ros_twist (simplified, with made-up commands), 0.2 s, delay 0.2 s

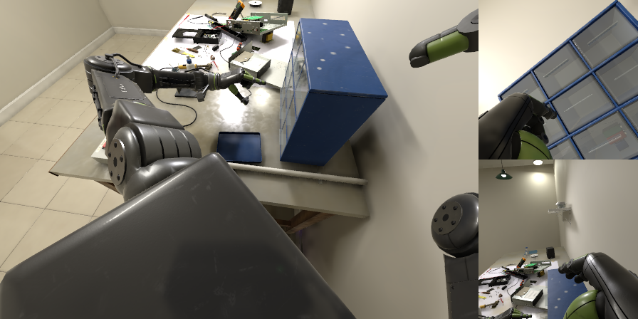R 293 92 1243, 0 81 -59, 87 29 41, 96, tips 15 -12 123, 21 106 124, 4 106 125, -13 107 122, -28 104 102. L 436 462 878, 60 -57 -57, -46 34 -82, 66, tips 15 9 124, 15 -100 126, 6 -44 74, -10 -40 66, -22 -39 59. Camera 62 58 1272, 31 42 -85, 80 -60 0

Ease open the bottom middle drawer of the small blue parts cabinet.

right_twist: {linear: {x: 0.001, y: -0.002, z: 0.000}, angular: {x: 0.00, y: 0.00, z: 0.00}}
right_gripper: {position: 0.096}
right_thumb: {thumb_x: 0.000, thumb_y: 0.000, thumb_z: 0.000}
right_index: {index_x: 0.000, index_y: 0.000, index_z: 0.000}
right_middle: {middle_x: 0.000, middle_y: 0.000, middle_z: 0.000}
right_ring: {ring_x: 0.000, ring_y: 0.000, ring_z: 0.000}
right_little: {little_x: 0.000, little_y: 0.000, little_z: 0.000}
left_twist: {linear: {x: 0.040, y: -0.055, z: -0.041}, angular: {x: -0.59, y: 0.74, z: 0.73}}
left_gripper: {position: 0.066}
left_thumb: {thumb_x: 0.000, thumb_y: 0.000, thumb_z: 0.000}
left_index: {index_x: 0.000, index_y: 0.000, index_z: 0.000}
left_middle: {middle_x: 0.000, middle_y: 0.000, middle_z: 0.000}
left_ring: {ring_x: 0.000, ring_y: 0.000, ring_z: 0.000}
left_little: {little_x: 0.000, little_y: 0.000, little_z: 0.000}
